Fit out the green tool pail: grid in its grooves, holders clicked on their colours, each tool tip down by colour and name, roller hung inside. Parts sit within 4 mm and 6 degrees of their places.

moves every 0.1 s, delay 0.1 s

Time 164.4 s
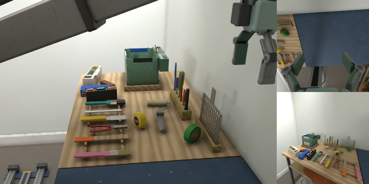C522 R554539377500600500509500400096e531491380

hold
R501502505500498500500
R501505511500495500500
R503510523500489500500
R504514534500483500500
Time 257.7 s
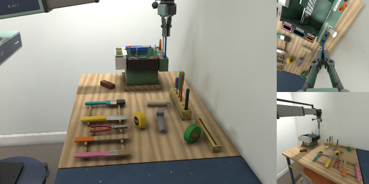C522 R534564578500600500582500558005e509511577

R500518500
R500510500
R500504500
hold
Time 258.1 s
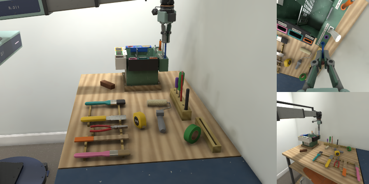C522 R534570578500600500582500558005e509515577

hold
hold
R500500500500500500511
hold
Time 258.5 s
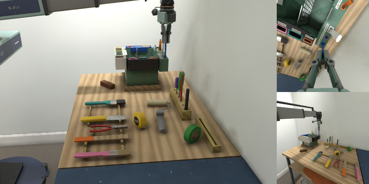C522 R534570578500600500582500558005e509515577

hold
hold
R500499500
R500492500
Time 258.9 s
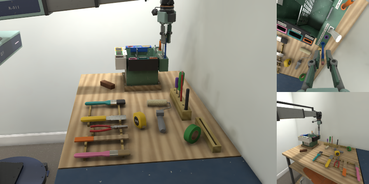C522 R534570578500600500582500558017e509515577

R500482500
R500471498500501500500
R502469492500504500500
R506483477500513500500
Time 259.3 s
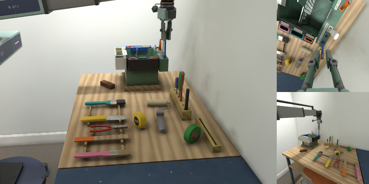C522 R534563578500600500582500557017e509508576

R510501461500522500500
R514517446500530500500
R516525438500534500500
R517528435500536500500
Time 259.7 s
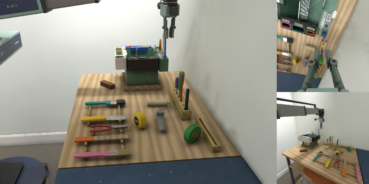C522 R538563563500600500595500533017e513511561

R517529434500537500507
R516529434499536500500
R516528437499535500500
R514525444499531500500
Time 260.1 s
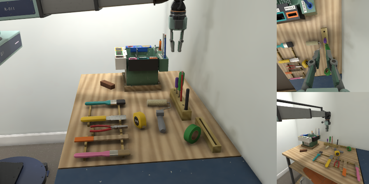C522 R544574540500600500599500488023e520520540

R512521454499526500500
R507519470499517500500
R503517485500509500500
R501511495
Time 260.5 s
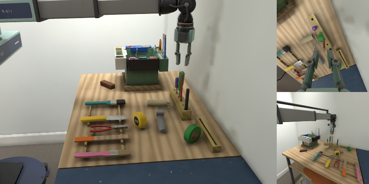C522 R547582525500600499591500460024e523526529

hold
hold
hold
R500507500
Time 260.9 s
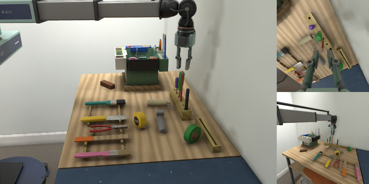C522 R548584524500600499591500458024e523528529

R501515500
R501525500499500499500
R501529500
R500527500
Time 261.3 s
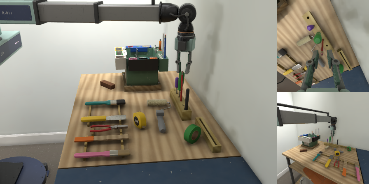C522 R548591524500600499591499458024e523534529

R501522500
R501513500
R501505500500500500476
R500501500
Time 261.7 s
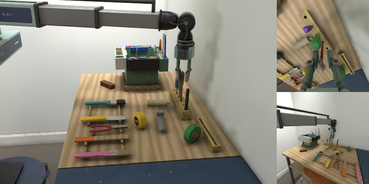C522 R548597524501600498591499458024e523539529

hold
hold
hold
hold
